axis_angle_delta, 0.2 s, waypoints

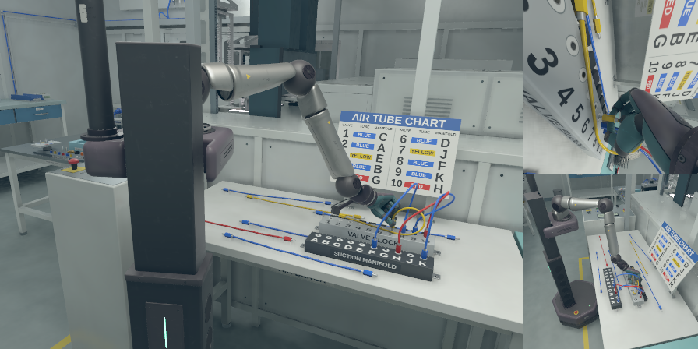R 313 -611 61, -25 -71 -66, 94 -34 1, 0, tips 15 36 106, 18 57 108, 6 45 62, -10 43 56, -22 42 51. Base. Camera -822 -265 554, 95 8 -29, 9 -100 2

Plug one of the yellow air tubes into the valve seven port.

position: -0.2 0.4 -0.6; rotation: -0.96 -0.28 0.01 0.5; thumb: 0.6 2.4 -1.6; index: 0.6 -2.3 -1.8; ring: 0.0 -0.1 0.0; little: 0.0 0.0 0.0
base: 0.0 0.0 0.0
